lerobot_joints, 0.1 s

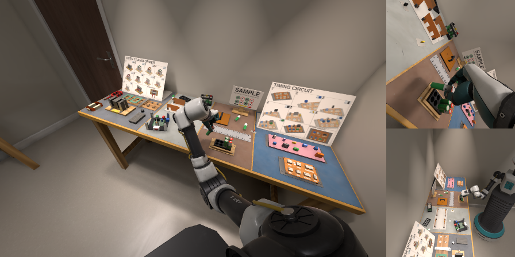R joints 36 8 101 -36 -107 11, 485 -397 119, -25 -35 -90, 75 -66 5, 5, tips 16 32 124, 15 61 125, 7 45 64, -10 43 56, -22 41 51. Torso joints 286. Base. Head -30 38. Camera 107 -47 566, 63 -39 -67, -50 -87 4
{"j1.pos": 36.0, "j2.pos": 8.1, "j3.pos": 101.1, "j4.pos": -36.3, "j5.pos": -107.0, "j6.pos": 11.2, "grip.pos": 6, "thumb_x.pos": 15.9, "thumb_y.pos": 32.5, "thumb_z.pos": 124.2, "index_x.pos": 15.4, "index_y.pos": 61.1, "index_z.pos": 125.4, "middle_x.pos": 6.5, "middle_y.pos": 44.5, "middle_z.pos": 63.6, "ring_x.pos": -9.8, "ring_y.pos": 43.1, "ring_z.pos": 56.2, "little_x.pos": -21.9, "little_y.pos": 41.3, "little_z.pos": 51.3, "t1.pos": 286.2, "forward.pos": 0.0, "left.pos": 0.0, "turn_left.pos": 0.0, "pan.pos": -30.0, "tilt.pos": 38.0}

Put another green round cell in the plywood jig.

{"j1.pos": 36.4, "j2.pos": 7.8, "j3.pos": 98.4, "j4.pos": -42.9, "j5.pos": -106.1, "j6.pos": 3.8, "grip.pos": 0, "thumb_x.pos": 15.9, "thumb_y.pos": 40.5, "thumb_z.pos": 122.1, "index_x.pos": 16.5, "index_y.pos": 53.4, "index_z.pos": 123.3, "middle_x.pos": 6.5, "middle_y.pos": 44.6, "middle_z.pos": 63.9, "ring_x.pos": -9.9, "ring_y.pos": 43.2, "ring_z.pos": 55.8, "little_x.pos": -21.4, "little_y.pos": 40.9, "little_z.pos": 51.6, "t1.pos": 286.2, "forward.pos": 0.0, "left.pos": 0.0, "turn_left.pos": 0.0, "pan.pos": -29.9, "tilt.pos": 38.0}
